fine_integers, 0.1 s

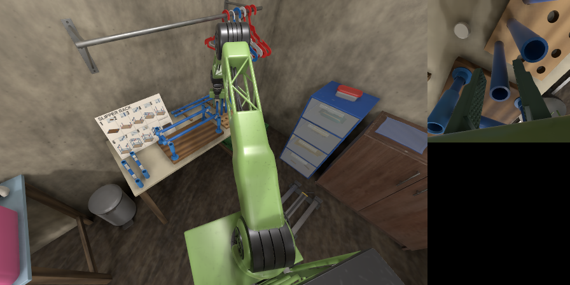R 994 -197 129, 0 0 -100, -40 -92 0, 38. Base. Camera 15 169 890, 62 -22 -75, -33 -95 0
99388,-19706,12860,30733,-6465,-63,3766,0,0,0

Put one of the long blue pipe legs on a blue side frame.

99386,-19706,12260,30734,-6469,-35,3766,-2,22,0
